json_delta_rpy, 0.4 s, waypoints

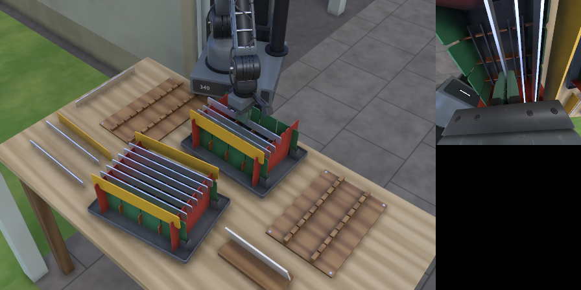R 395 138 969, 0 0 -100, 90 -43 0, 2. Base. Camera 1472 341 1952, -68 -18 -71, -26 97 0

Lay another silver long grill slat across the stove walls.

{"arm": {"position": {"x": -1.1, "y": 0.0, "z": -18.9}, "rotation": {"roll": 0.1, "pitch": -0.1, "yaw": 0.4}, "grip": 0.16}}
